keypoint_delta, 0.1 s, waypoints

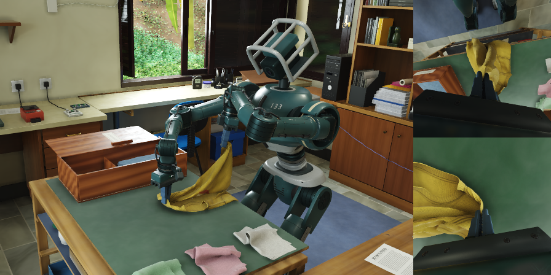R -128 712 1365, -4 100 2, -66 -1 -75, 3. L 87 551 1549, -17 98 -4, 19 -1 -98, 3. Base. Camera 764, 1 32 95, 100 -3 0

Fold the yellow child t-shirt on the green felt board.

R492498490483500503494500507 L506519507495499507499499499 B500500500
